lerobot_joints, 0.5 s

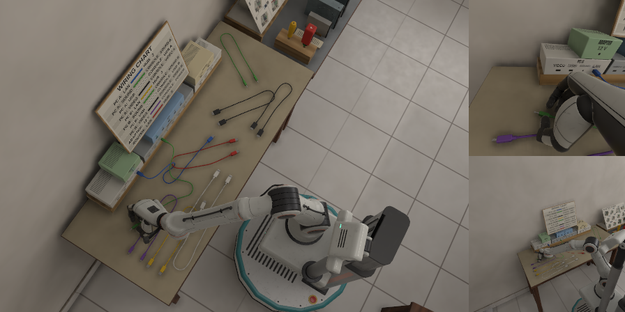R joints -38 22 103 -65 32 110, 655 389 5, 20 40 -89, 90 -43 1, 9, tips 24 45 154, 25 89 157, 9 62 105, -14 57 94, -30 55 85. Torso joints 375. Base. Camera 208 563 1973, 13 -31 -94, -85 -52 6
{"j1.pos": -38.2, "j2.pos": 21.5, "j3.pos": 103.0, "j4.pos": -65.3, "j5.pos": 31.9, "j6.pos": 110.5, "grip.pos": 6, "thumb_x.pos": 24.1, "thumb_y.pos": 45.0, "thumb_z.pos": 154.4, "index_x.pos": 24.7, "index_y.pos": 88.7, "index_z.pos": 156.6, "middle_x.pos": 9.3, "middle_y.pos": 61.5, "middle_z.pos": 105.1, "ring_x.pos": -14.0, "ring_y.pos": 56.9, "ring_z.pos": 94.1, "little_x.pos": -30.1, "little_y.pos": 55.0, "little_z.pos": 84.9, "t1.pos": 374.7, "forward.pos": 0.0, "left.pos": 0.0, "turn_left.pos": 0.0}

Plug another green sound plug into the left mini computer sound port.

{"j1.pos": -38.3, "j2.pos": 22.2, "j3.pos": 103.4, "j4.pos": -67.3, "j5.pos": 31.1, "j6.pos": 113.3, "grip.pos": 3, "thumb_x.pos": 24.4, "thumb_y.pos": 49.4, "thumb_z.pos": 154.1, "index_x.pos": 25.8, "index_y.pos": 83.5, "index_z.pos": 156.5, "middle_x.pos": 9.2, "middle_y.pos": 61.7, "middle_z.pos": 105.4, "ring_x.pos": -14.1, "ring_y.pos": 57.2, "ring_z.pos": 93.7, "little_x.pos": -29.8, "little_y.pos": 55.5, "little_z.pos": 84.5, "t1.pos": 374.6, "forward.pos": 0.0, "left.pos": 0.0, "turn_left.pos": 0.0}
